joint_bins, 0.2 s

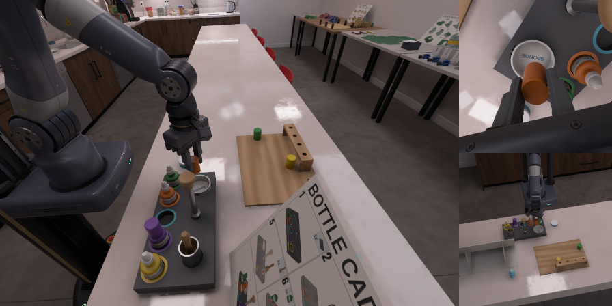R joints 11 25 100 0 54 27, 438 -70 139, 0 0 -100, -62 -79 0, 27. Torso joints 565. Base. Camera 527 -490 508, 2 77 -63, 100 -6 -4

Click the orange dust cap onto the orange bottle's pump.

142 107 148 128 129 114 2 128 128 128 128
